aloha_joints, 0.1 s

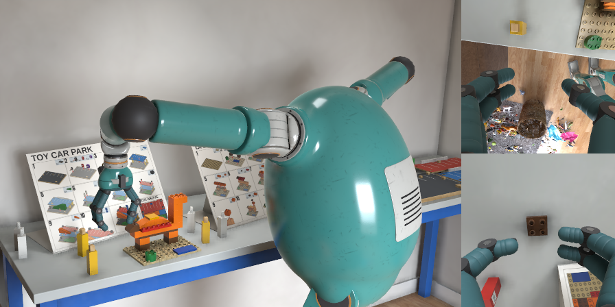R joints 91 118 -126 130 74 -42 -42, 213 -470 48, 0 0 -100, 28 96 0, 43, tips 0 -31 129, 12 29 131, -12 29 131. L joints 86 95 -81 117 -86 72 -66, 406 371 160, 1 1 -100, -30 -95 -1, 57, tips 0 38 146, 12 -36 146, -12 -36 147. Torso joints 455. Base. Camera -663 1362 714, 57 -79 -25, -81 -59 3
[1.505, 1.657, -1.420, 2.038, -1.498, 1.257, -1.158, 0.45, 0.000, 0.038, 0.146, 0.012, -0.036, 0.146, -0.012, -0.036, 0.147, 1.594, 2.068, -2.202, 2.265, 1.286, -0.736, -0.731, 0.34, 0.000, -0.031, 0.129, 0.012, 0.029, 0.131, -0.012, 0.029, 0.131, 0.455, 0.000, 0.000, 0.000]

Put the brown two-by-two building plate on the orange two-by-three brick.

[1.505, 1.657, -1.420, 2.038, -1.498, 1.257, -1.158, 0.46, 0.000, 0.038, 0.146, 0.012, -0.037, 0.146, -0.012, -0.037, 0.147, 1.557, 1.993, -2.238, 2.231, 1.224, -0.659, -0.666, 0.34, 0.000, -0.031, 0.129, 0.012, 0.030, 0.131, -0.012, 0.029, 0.131, 0.455, 0.000, 0.000, -0.001]
